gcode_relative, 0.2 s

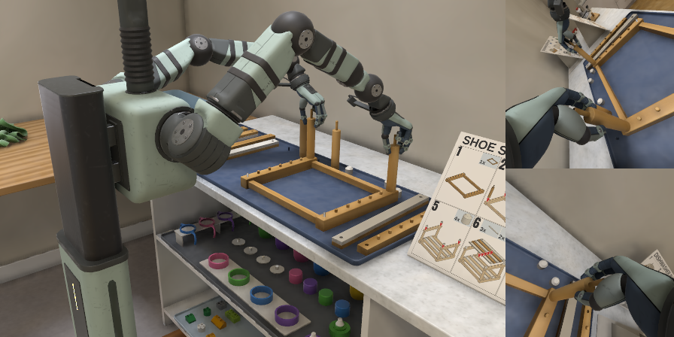R 636 -262 157, 0 0 -100, 94 -33 0, 18, tips 13 23 104, 21 53 106, 5 54 105, -8 36 47. L 642 64 154, 0 0 -100, -25 97 0, 29, tips 13 -19 104, 20 -61 106, 4 -59 105, -9 -36 49. Base. Camera -428 -1072 634, 55 75 -38, 80 -60 -2

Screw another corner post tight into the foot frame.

T1 G91 G1 X0.0 Y0.0 Z0.0 A0.0 B0.0 C0.0 S2.9
T1 M100 (middle) 0.0 1.0 0.6
T2 G91 G1 X-0.2 Y-0.5 Z0.7 A0.0 B-0.1 C13.5 S30.5
T2 M100 (ring) 0.1 1.3 3.2
